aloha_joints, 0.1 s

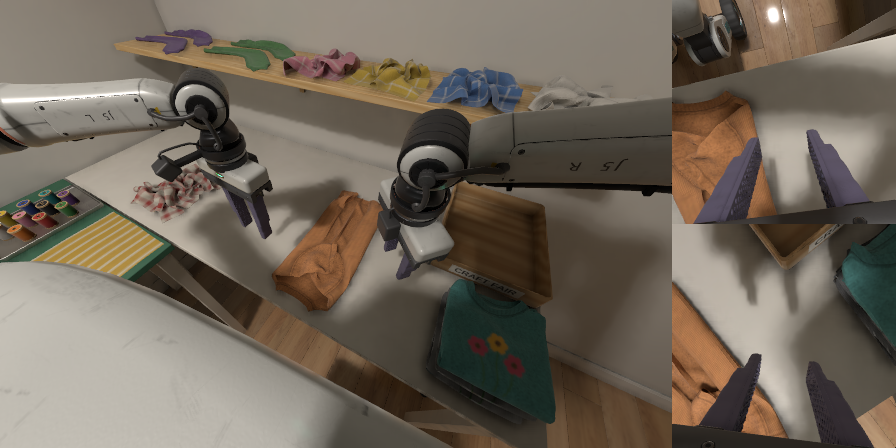R joints 110 8 -106 103 -82 75 -37, 403 18 903, 15 -2 -99, -77 -63 -10, 50. L joints 109 74 -106 124 -85 89 39, 361 323 903, 0 0 -100, 16 99 0, 51. Torso joints 315. Base. Head 24 49. Camera 141 31 1280, 60 26 -76, 41 -91 0
[1.899, 1.299, -1.856, 2.160, -1.480, 1.550, 0.685, 0.40, 1.918, 0.139, -1.854, 1.799, -1.434, 1.305, -0.643, 0.39, 0.315, 0.000, 0.000, 0.000, 0.418, 0.860]

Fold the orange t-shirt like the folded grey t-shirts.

[1.891, 1.304, -1.850, 2.165, -1.484, 1.551, 0.843, 0.40, 1.921, 0.131, -1.853, 1.815, -1.431, 1.303, -0.559, 0.39, 0.315, 0.000, 0.000, 0.000, 0.418, 0.860]
